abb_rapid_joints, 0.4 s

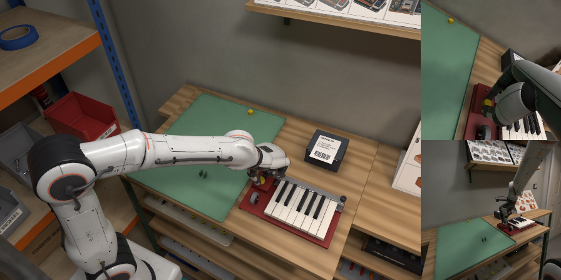R joints 31 -1 123 12 27 -34, 531 -230 942, -1 1 -100, 95 -33 -1, 5, tips 22 47 176, 22 83 178, 10 64 90, -14 61 80, -31 59 72. Torso joints 443. Base. Camera -86 -450 1801, 58 38 -71, 47 -88 -9
MoveAbsJ [31.5,-1.4,123.3,11.8,27.4,-34.2], vmax, fine, tool0;
g_MoveTo 4.6;
Set_thumb [22.0,47.5,176.3];
Set_index [22.3,83.2,178.4];
Set_middle [9.6,63.6,89.5];
Set_ring [-14.0,60.9,79.6];
Set_little [-31.0,59.5,72.5];
Set_torso [443.1];
Set_base [0.0,0.0,0.0];

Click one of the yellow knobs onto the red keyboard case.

MoveAbsJ [31.5,-1.0,123.6,12.5,26.6,-34.6], vmax, fine, tool0;
g_MoveTo 0.0;
Set_thumb [25.0,67.4,170.2];
Set_index [25.4,62.7,171.2];
Set_middle [9.5,62.9,90.0];
Set_ring [-14.2,61.3,79.2];
Set_little [-30.1,58.6,72.8];
Set_base [0.1,-0.1,0.0];
